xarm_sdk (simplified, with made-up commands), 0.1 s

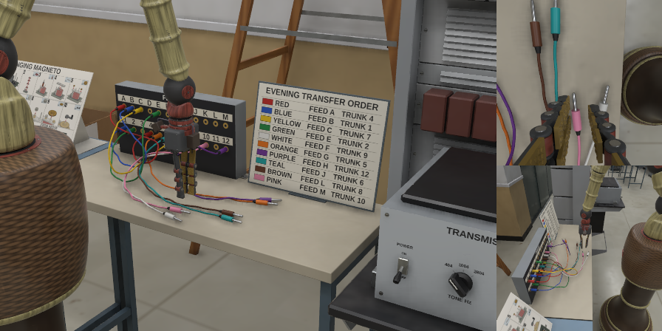R 501 -83 80, 0 0 -100, -98 -20 0, 22. Base. Camera -638 -1324 803, 70 62 -36, 66 -75 -1
arm.set_servo_cartesian([500.5, -83.0, 80.3, -179.8, 0.0, -78.7])
arm.set_gripper_position(142)
base.move(0.0, 0.0, 0.0)

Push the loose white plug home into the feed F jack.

arm.set_servo_cartesian([479.5, -77.1, 104.0, -180.1, -1.0, -81.6])
